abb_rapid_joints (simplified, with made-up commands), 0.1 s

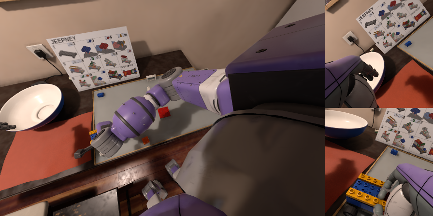R joints 73 16 -98 108 9 -86 123, 398 81 63, 7 33 -94, 95 -30 -3, 4, tips 18 33 107, 18 59 108, 7 45 64, -10 42 58. L joints 97 73 -84 101 86 -46 -3, 515 309 222, 0 0 -100, -87 50 0, 96, tips 15 12 123, 21 -106 124, 4 -106 125, -13 -107 122. Torso joints 466. Base. Head -41 61. Camera 119 -43 586, 37 -32 -87, -66 -75 0
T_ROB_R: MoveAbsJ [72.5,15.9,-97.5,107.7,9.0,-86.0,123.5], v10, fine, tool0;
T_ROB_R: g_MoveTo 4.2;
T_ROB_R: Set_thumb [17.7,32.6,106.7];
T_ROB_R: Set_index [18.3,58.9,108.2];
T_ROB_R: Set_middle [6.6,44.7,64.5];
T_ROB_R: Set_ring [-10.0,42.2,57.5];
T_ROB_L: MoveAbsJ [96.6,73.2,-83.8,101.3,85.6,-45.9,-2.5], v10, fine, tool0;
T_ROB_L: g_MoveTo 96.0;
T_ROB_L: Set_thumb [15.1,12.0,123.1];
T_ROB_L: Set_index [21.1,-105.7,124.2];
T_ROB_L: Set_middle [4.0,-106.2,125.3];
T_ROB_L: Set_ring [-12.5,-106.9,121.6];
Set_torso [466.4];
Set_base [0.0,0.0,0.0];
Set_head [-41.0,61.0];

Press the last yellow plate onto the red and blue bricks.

T_ROB_R: MoveAbsJ [72.4,15.8,-97.5,107.1,8.9,-85.6,123.4], v30, fine, tool0;
T_ROB_R: g_MoveTo 0.2;
T_ROB_R: Set_thumb [17.7,35.6,105.0];
T_ROB_R: Set_index [19.2,53.9,105.7];
T_ROB_R: Set_middle [6.7,44.8,64.5];
T_ROB_R: Set_ring [-10.0,42.2,57.4];
Set_base [0.1,0.0,0.0];
